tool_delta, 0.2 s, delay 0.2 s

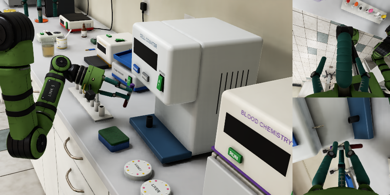R -41 516 1132, 94 33 -1, -30 86 -42, 20. L -363 337 1345, 0 100 0, 96 0 -29, 102. Camera 644, 2 43 90, 100 -4 0

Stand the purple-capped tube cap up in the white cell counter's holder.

R536506516523527479480 L500500500
